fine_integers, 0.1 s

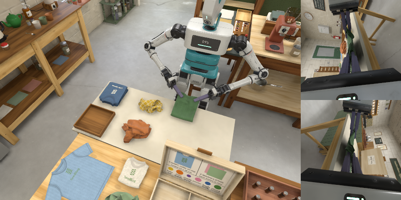R 394 -66 865, 61 75 -24, 37 0 93, 6. L 396 47 863, 58 -78 -24, -37 0 -93, 6. Base. Camera 1427 59 2018, -60 -23 -76, -36 93 0
39379,-6624,86508,10829,20353,17666,632,39648,4670,86342,-10532,20669,-17942,617,0,0,0

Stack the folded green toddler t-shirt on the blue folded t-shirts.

39933,-6605,87622,11517,20625,17665,598,40274,4619,87574,-11201,21024,-17822,603,1,3,-2
